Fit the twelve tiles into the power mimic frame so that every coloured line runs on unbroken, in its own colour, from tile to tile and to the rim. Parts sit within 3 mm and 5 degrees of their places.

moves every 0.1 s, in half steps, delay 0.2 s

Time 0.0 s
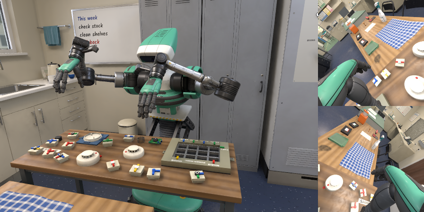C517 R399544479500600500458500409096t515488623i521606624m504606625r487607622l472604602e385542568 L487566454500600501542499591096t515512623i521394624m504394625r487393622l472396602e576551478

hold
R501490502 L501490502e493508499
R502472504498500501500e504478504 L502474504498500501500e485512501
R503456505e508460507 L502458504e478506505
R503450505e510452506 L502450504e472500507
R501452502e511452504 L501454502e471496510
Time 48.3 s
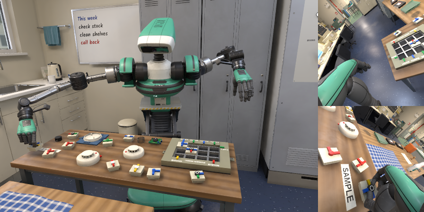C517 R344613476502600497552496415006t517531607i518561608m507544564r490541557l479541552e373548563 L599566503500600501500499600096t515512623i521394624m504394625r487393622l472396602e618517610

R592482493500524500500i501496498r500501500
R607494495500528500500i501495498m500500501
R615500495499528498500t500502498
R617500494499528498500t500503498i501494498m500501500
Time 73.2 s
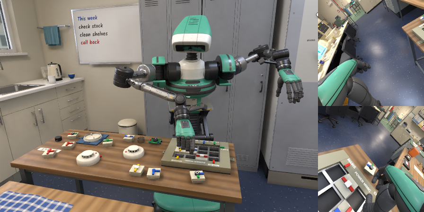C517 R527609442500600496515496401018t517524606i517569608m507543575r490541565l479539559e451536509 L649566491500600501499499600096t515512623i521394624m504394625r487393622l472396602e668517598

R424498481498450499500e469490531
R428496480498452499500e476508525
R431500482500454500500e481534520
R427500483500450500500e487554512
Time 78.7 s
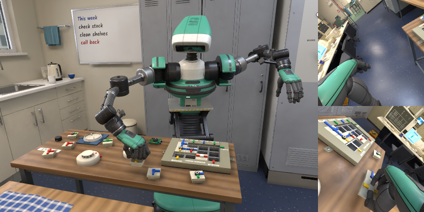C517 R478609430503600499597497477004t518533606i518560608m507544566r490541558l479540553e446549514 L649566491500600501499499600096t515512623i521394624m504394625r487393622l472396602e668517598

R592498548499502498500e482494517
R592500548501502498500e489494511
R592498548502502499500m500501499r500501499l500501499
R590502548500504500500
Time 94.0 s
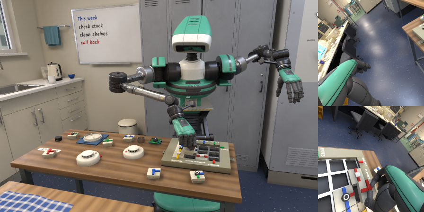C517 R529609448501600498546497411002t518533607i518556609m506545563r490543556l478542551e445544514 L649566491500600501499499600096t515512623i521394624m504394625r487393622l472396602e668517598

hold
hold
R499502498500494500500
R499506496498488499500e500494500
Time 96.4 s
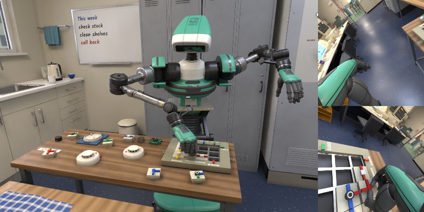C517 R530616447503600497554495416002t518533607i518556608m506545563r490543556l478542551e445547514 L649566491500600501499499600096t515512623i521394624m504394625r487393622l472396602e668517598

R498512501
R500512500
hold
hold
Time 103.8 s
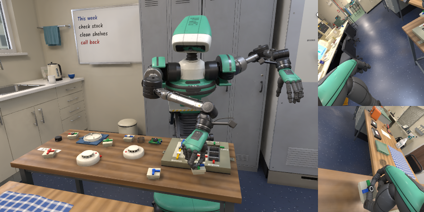C517 R533610417497600498432496426007t518529606i518559608m506544564r491541558l479540552e489549497 L649566491500600501499499600096t515512623i521394624m504394625r487393622l472396602e668517598

R504498545500436500500t500502499e416490521
R504500546499434498500t500503498i501495497m500500499r500501499e421488523
R506498546501434498500i501494497l500500499
R506498544502434499500t500504498m500501498
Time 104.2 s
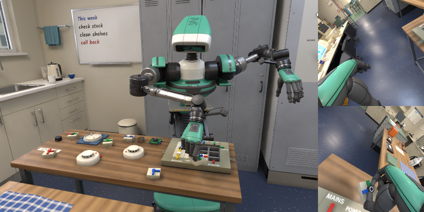C517 R534606425498600496470496405008t517529607i518558608m506544565r490542558l478541552e472546499 L649566491500600501499499600096t515512623i521394624m504394625r487393622l472396602e668517598

R504498545500434500500i501493496r500500499
R504500545499434498500i501494497e446494531
R506500544501434498500e455492527
R506498544501434498500e463492525
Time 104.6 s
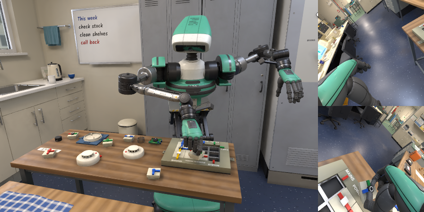C517 R535606434499600496512496401007t517530607i518558608m506545563r490543557l478541551e457545506 L649566491500600501499499600096t515512623i521394624m504394625r487393622l472396602e668517598

R504500545502434499500
R505496542499434498500
R505500542501432498500
R503500543502432499500
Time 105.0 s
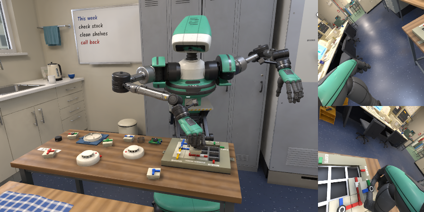C517 R536606445501600497563497422007t517530607i518559609m506545563r490543556l478541551e449543511 L649566491500600501499499600096t515512623i521394624m504394625r487393622l472396602e668517598

R505500542502434499500
R505500542500434500500
R506500544499434498500e507516496
R506500544502434499500e514514490
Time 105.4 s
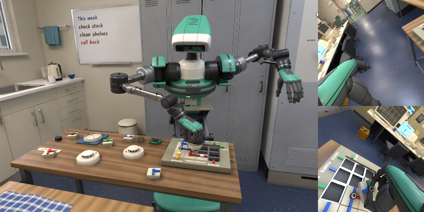C517 R537606454503600498592497462007t517530607i518559609m506545563r490543556l478541551e446546513 L649566491500600501499499600096t515512623i521394624m504394625r487393622l472396602e668517598

R506498544502432499500e519514486
R506500544502432499500e524514483
R505504540500438500500e525514485
R506510536500446500500e525510485
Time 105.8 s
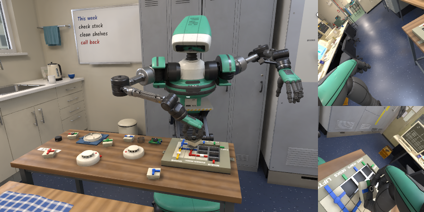C517 R538606464504600500599496510007t517530607i518559609m506545563r490543556l478541551e449549512 L649566491500600501499499600096t515512623i521394624m504394625r487393622l472396602e668517598

R503514526500462500500
R500516515501480502500
R500512506501492502500
R501506502
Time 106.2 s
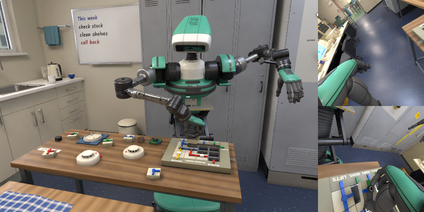C517 R539608471504600501588496548007t517530607i518559609m506545563r490543556l478541551e453551509 L649566491500600501499499600096t515512623i521394624m504394625r487393622l472396602e668517598

hold
R500500500500500500500
hold
hold
R498508501497496497500t499502498i502493496
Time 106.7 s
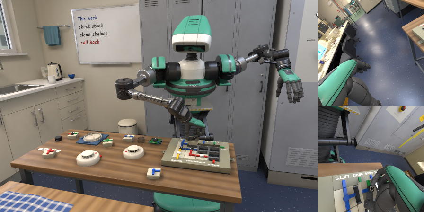C517 R539610472503600501586497551007t517530607i518559609m506545563r490543556l478541551e454552508 L649566491500600501499499600096t515512623i521394624m504394625r487393622l472396602e668517598

R497516503494494493500
R497522503495494495500
R498520501
R500514500
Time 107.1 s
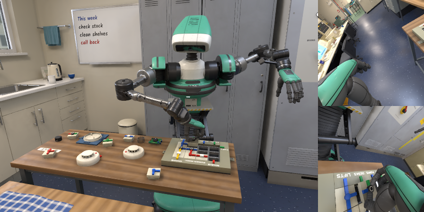C517 R539612472506600499584496553007t517530607i519559608m506545563r490543556l478541551e454553509 L649566491500600501499499600096t515512623i521394624m504394625r487393622l472396602e668517598

R499508502
R497504503
R496502501
R501502502
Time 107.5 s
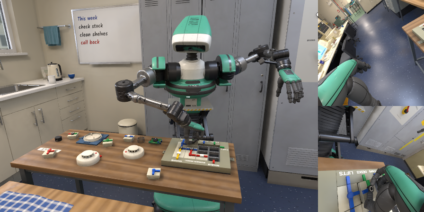C517 R539615473506600498584496554007t517530607i519559608m506545563r490543556l478541551e454555509 L649566491500600501499499600096t515512623i521394624m504394625r487393622l472396602e668517598

R503502503
R502500499
R499500498
R502500499
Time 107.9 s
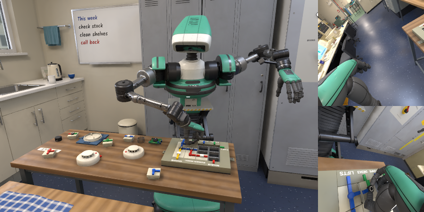C517 R539615473506600498584496554007t517530607i519559608m506545563r490543556l478541551e454555510 L649566491500600501499499600096t515512623i521394624m504394625r487393622l472396602e668517598

R504502501
R500502500
R496502501
R499502502
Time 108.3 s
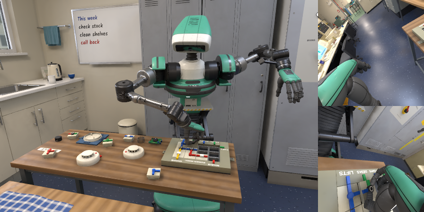C517 R539616473506600498584496554007t517530607i519559608m506545563r490543556l478541551e454555509 L649566491500600501499499600096t515512623i521394624m504394625r487393622l472396602e668517598

R501502504
R501506504
R500510500
R500514500500500500500
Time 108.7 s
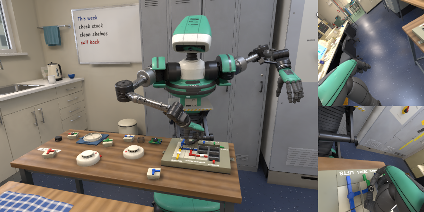C517 R539616473506600498584496554007t517530607i519559608m506545563r490543556l478541551e454555510 L649566491500600501499499600096t515512623i521394624m504394625r487393622l472396602e668517598

R500514500
hold
hold
hold
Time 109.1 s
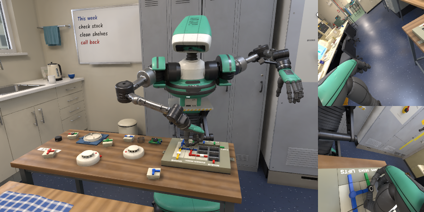C517 R539618473506600498584496554007t518530607i519559608m506545563r490543556l478541551e454557510 L649566491500600501499499600096t515512623i521394624m504394625r487393622l472396602e668517598

Rt499501499i500496498
Rt499500500i500499500
Rt500499500i500501500
Rt500498500i500502500
R500502500t500497500i500503500
Rt500496500i500503500
Rt499492501i499511500m500499504r500499502l500500502
Rt499491501i498512499m500498507r500498506l500499503
Rt499492501i498510499m500498507l501498506
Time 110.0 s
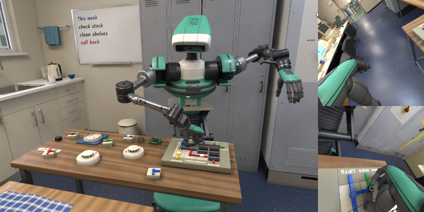C517 R539618473506600498584496554011t517527606i519562608m506545563r490543556l478541551e454557510 L649566491500600501499499600096t515512623i521394624m504394625r487393622l472396602e668517598

Ri499502500m500499507r500499503
Ri500498500r500500502l500500503
Rt500498500i500497500r500500502l500500502
R498494499i500498500m500501502
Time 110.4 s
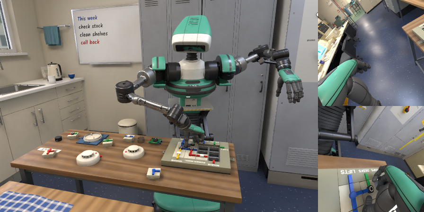C517 R539618473506600498584496554024t516520606i517573607m506543571r490541562l479539556e454557510 L649566491500600501499499600096t515512623i521394624m504394625r487393622l472396602e668517598

R498482501t500499500r500500502
R490466501500504500500t500502500r500500502l501500501e486480504
R473456499502512499500t501505500e473474514
R448460498504524501500t501505500e453476532
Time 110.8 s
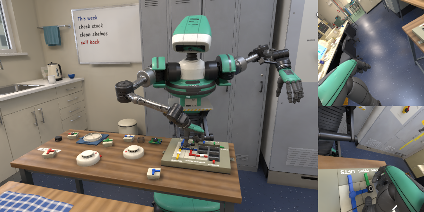C517 R539617473506600498584496554024t516518606i517570607m506544574r490541564l478539558e454556510 L649566491500600501499499600096t515512623i521394624m504394625r487393622l472396602e668517598

R421476499505536503500r500500501l500500501e435482551
R400492498505544503500t500502500e425486568
R391498496504548501500e426486580
R387500498502550501500e432484587
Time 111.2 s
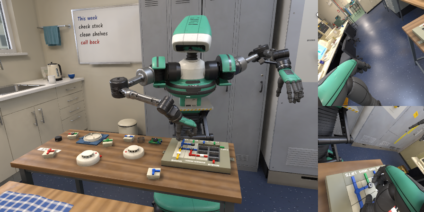C517 R528609472504600499592496539019t517523606i517570608m506544574r490541566l479539559e444551516 L649566491500600501499499600096t515512623i521394624m504394625r487393622l472396602e668517598

R388500499502550501500e441482589
R388500499502550499500
R387498498500550500500
R387500498500550500500
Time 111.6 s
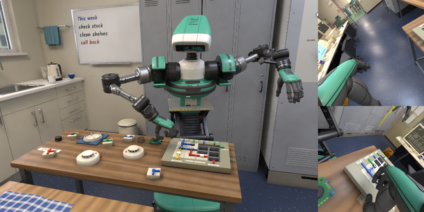C517 R504609472504600500600496503018t517524606i517570608m506544574r490541566l479539560e429548535 L649566491500600501499499600096t515512623i521394624m504394625r487393622l472396602e668517598

R387500498500552500500
R389500497501552502500
R389498497501550502500
R387498498500550500500
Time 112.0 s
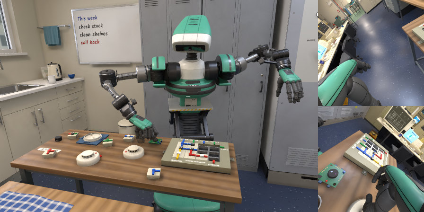C517 R479609471504600499594495465018t517524606i517570608m506544574r490541566l479539560e422544553 L649566491500600501499499600096t515512623i521394624m504394625r487393622l472396602e668517598

R387500498500550500500
R387500498501550502500
R387500498501550502500e498492540
R387500498501550502500e499496534
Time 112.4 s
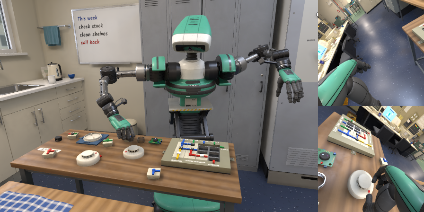C517 R455609471504600497574496433018t517524606i517570608m506544574r490541566l479539560e420540566 L649566491500600501499499600096t515512623i521394624m504394625r487393622l472396602e668517598

R387500498500550500500e501496527
R389498497498550501500e501494518
R390502499501550502500
R387498498501550502500
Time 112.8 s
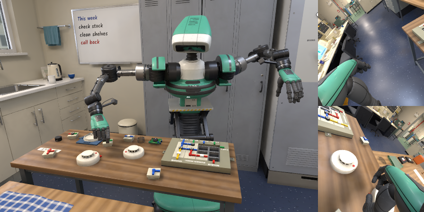C517 R430609470502600497544496410018t517524606i517570608m506544574r490541566l479539560e420539573 L649566491500600501499499600096t515512623i521394624m504394625r487393622l472396602e668517598

R387498496501552502500
R387500498501552502500
R389500497499550502500
R389500497501550502500
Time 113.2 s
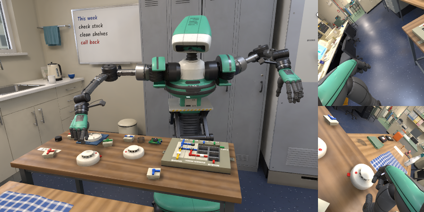C517 R406609469501600497507496400018t517524606i517570608m506544574r490541566l479539560e420538574 L649566491500600501499499600096t515512623i521394624m504394625r487393622l472396602e668517598

R389500495500550500500
R391502496500548500500
R399504496501546502500
R420506497501538502500
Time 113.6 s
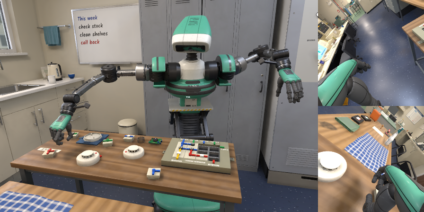C517 R382609469500600496470496405018t517524606i517570608m506544574r490541566l479539560e420539569 L649566491500600501499499600096t515512623i521394624m504394625r487393622l472396602e668517598

R449506497501524502500
R474506497501512502500
R491502498
R498500501
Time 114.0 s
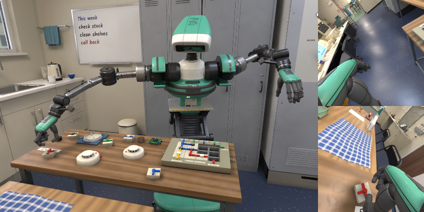C517 R364610468499600497445497417018t517524606i517570608m506544574r490541566l479539560e420542561 L649566491500600501499499600096t515512623i521394624m504394625r487393622l472396602e668517598

hold
hold
R502508499
R503516497500498500500
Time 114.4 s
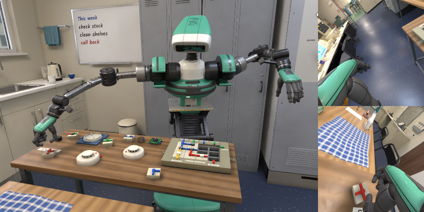C517 R363610468498600497443496418018t517524606i517570608m506544574r490541566l479539560e421543560 L649566491500600501499499600096t515512623i521394624m504394625r487393622l472396602e668517598

R503526497
R503532497501496502500
R503532497
R502528499
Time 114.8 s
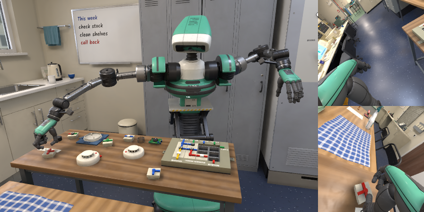C517 R364614468498600497444496417018t517524606i517570608m506544574r490541566l479539560e421544559 L649566491500600501499499600096t515512623i521394624m504394625r487393622l472396602e668517598

R502520499
R502512499
hold
hold
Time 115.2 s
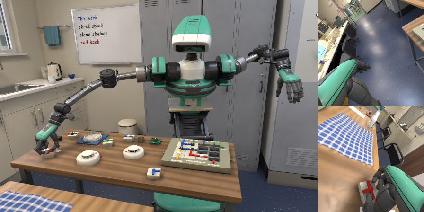C517 R364620468497600497445496416018t517524606i517570608m506544574r490541566l479539560e421545557 L649566491500600501499499600096t515512623i521394624m504394625r487393622l472396602e668517598

hold
Rt500504500i500495500
hold
Rt501503500i501495500
Rt501502500i501495500
Ri501495500
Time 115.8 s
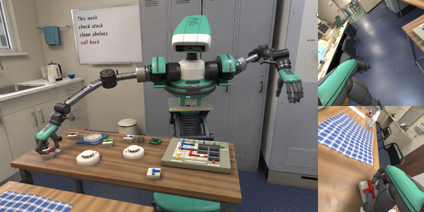C517 R364620468497600497445496416014t517527606i517567608m506544574r490541566l479539560e421545557 L649566491500600501499499600096t515512623i521394624m504394625r487393622l472396602e668517598

Rt500502500i500495500
Rt500503501i499500500
Rt500504501
Rt500501500i500498499m500500499
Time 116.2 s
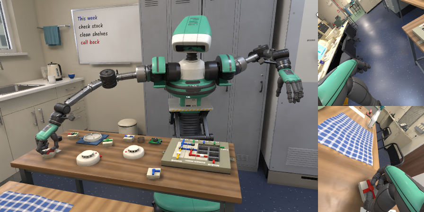C517 R364620468497600497445496416009t518529606i518562608m506544574r490541566l479539560e421545557 L649566491500600501499499600096t515512623i521394624m504394625r487393622l472396602e668517598

Rt500502498i501495498m500500497r500500498l500500498
Rt500503497i501493497r500500497l501500497
Rm500500497
Rt501505498i501494498m500500497r500500497l501501497
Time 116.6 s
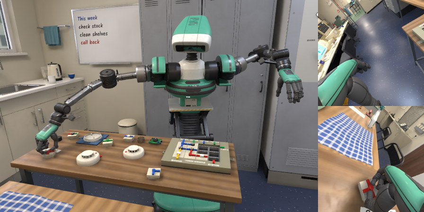C517 R364620468497600497445496416006t517531606i518560607m507544573r490541566l479539559e421545557 L649566491500600501499499600096t515512623i521394624m504394625r487393622l472396602e668517598

Rm500500497r500500497
Ri501493498m500500497l500500498
Rm500500497r500500497l500500498
hold
